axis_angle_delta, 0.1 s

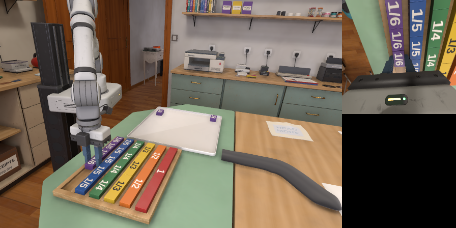R 283 -546 892, 0 0 -100, 98 -22 0, 29. Base. Camera 547 -1098 1295, -4 93 -37, 100 6 6

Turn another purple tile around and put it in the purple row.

position: 0.0 0.0 -0.1; rotation: 0.32 0.95 0.00 0.5; gripper: 3.9
